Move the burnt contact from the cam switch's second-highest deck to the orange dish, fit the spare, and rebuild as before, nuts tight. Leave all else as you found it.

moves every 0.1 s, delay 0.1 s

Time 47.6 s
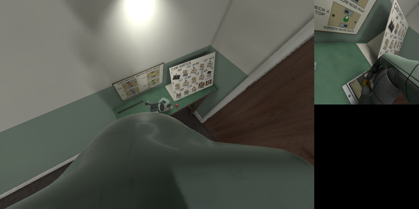C563 R514722356501600503556497583009t522536629i524576631m508553589r487548580e498661241

R500500500500491500500t500499499i500499499
R500500500500484500500t500502498i500497498m500500499r500501498
R500500500500480500500t501506498i501495497m500500496r500500496
R500500500500478500500i501494497
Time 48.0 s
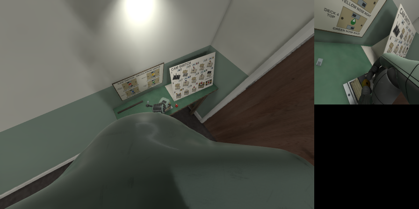C563 R514722356501600502541497591009t522536628i524575630m508553588r487549579e498661240

R500500500500478500500t500506498i501493497m500500496r500500496
R500500501500478500500i501493498m500500496r500500497
R500500501500477500500m500500496r500500497
R500500500500476500500t501506498m500500496r500501497
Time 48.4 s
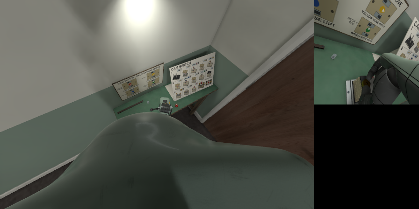C563 R514721357500600502508497600008t522537628i524574630m508553583r487548574e497661240

R500501500500476500500m500500496r500501497
R500501500500475500500
R500501500500473500500m500501497r500501497
R500501500500471500500
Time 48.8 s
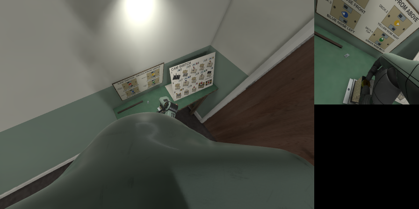C563 R514721357499600503470497595008t522537628i524574631m508553578r487549571e498661246

R500501500499468500500
R500501500499465500500m500500499r500501498
R500501500499463500500
R500501500499462500500
